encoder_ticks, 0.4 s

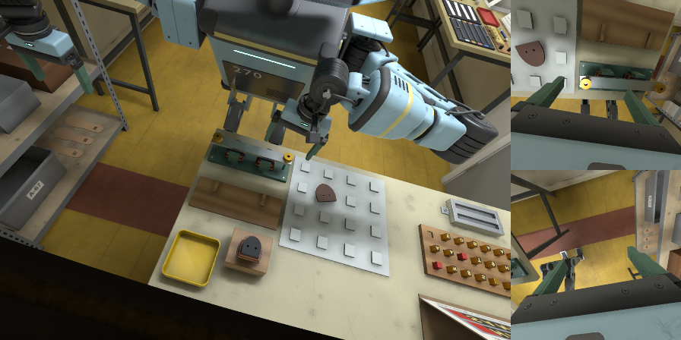R joints 24 108 21 114 111 -94 29, 401 -440 190, 0 0 -100, 0 -100 0, 110. L joints 130 43 -79 135 102 -90 88, 358 125 141, 5 -12 -99, -10 -99 12, 110. Torso joints 332. Base. Camera 794 61 650, -55 0 -84, -23 96 15
2322,3278,2288,3345,3316,982,2383,110,3530,2534,1144,3581,3213,1023,3048,110,332,0,0,2048

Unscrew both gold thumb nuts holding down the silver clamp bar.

2329,3280,2292,3343,3321,976,2382,110,3586,2512,1108,3579,3273,974,3122,110,326,0,0,2048
